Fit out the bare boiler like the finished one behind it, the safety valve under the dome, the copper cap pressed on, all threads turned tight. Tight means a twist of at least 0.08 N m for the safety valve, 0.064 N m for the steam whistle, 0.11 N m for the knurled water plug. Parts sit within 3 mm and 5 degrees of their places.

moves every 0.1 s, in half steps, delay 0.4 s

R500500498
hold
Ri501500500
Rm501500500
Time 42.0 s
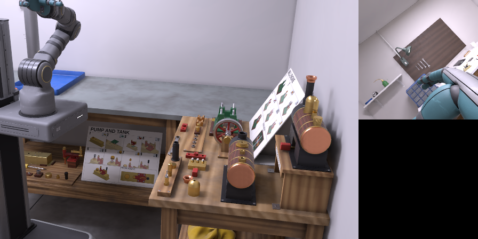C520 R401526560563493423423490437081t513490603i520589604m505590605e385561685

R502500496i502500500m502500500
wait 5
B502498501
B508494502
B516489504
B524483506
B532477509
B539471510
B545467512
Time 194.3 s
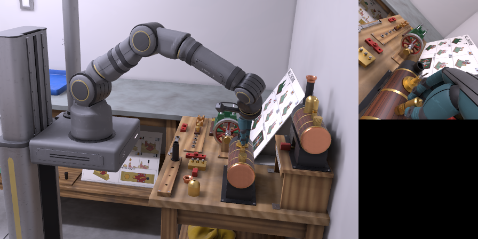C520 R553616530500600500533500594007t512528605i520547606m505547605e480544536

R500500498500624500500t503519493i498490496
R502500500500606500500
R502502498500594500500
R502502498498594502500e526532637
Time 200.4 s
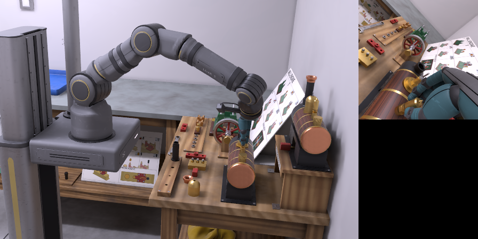C520 R553616530500600500532500595007t513527604i520547605m506546605e481546536

R498500498500628500500t502516494
R498500500500612500500
R500502500500598500500t502515495i498491497m499491496
R500502500500594502500e520522629
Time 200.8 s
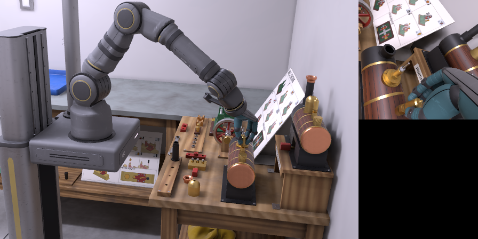C520 R553616530500600500592500538007t512527604i520547605m505546605e469532544

R500502500498596502500
R500500498498602502500
R502498498496614502500
R502498498498628502500
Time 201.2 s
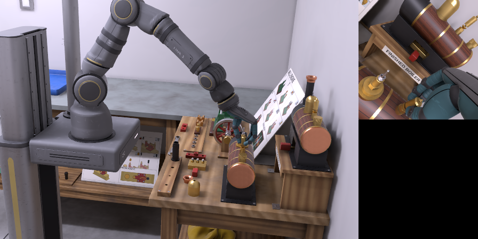C520 R552616530500600501595501470006t512528604i520547605m505546605e464528557

R502498500496640502500
R502498500496644502500
R502498500498644502500
R502498500498642502500
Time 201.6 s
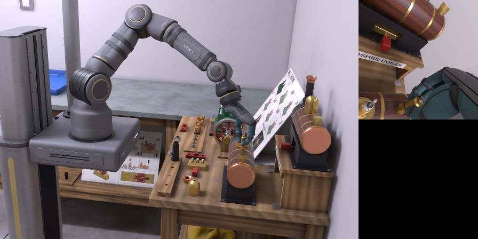C520 R552616530500600502558502419006t513528604i520547605m505545605e470539583

R502500500500640502500
R502500500500636502500
R500500498500600502500
R500500498500554502500
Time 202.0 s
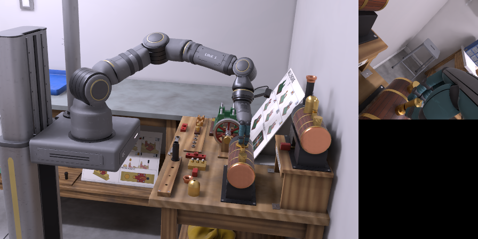C520 R552616530501600501475501403006t512528604i520546605m505545605e484562591

hold
hold
Rt505515495m500491495
Rt504513496i498493497m500492496
